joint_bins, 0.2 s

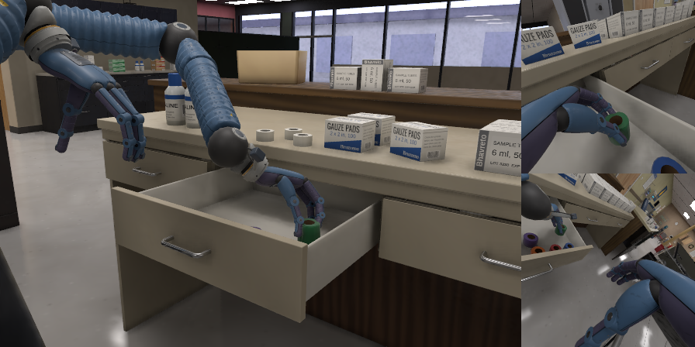R joints 63 23 -64 130 35 -116 79, 535 33 292, 0 0 -100, 100 0 0, 116, tips 15 -27 139, 23 111 142, 6 111 142, -11 112 137. L joints 85 52 -113 103 20 -61 145, 811 323 84, 46 -28 -84, -63 -77 -9, 35, tips 15 -17 144, 23 -66 143, 6 -67 142, -10 -61 137. Torso joints 387. Camera 972 -522 432, -29 92 -26, 95 30 0

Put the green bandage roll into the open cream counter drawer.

128 128 128 128 128 128 128 255 128 128 128 128 128 128 128 128 128 128 128 128 120 124 127 122 120 131 134 71 128 128 128 128 128 128 128 128 128 128 128 128 128
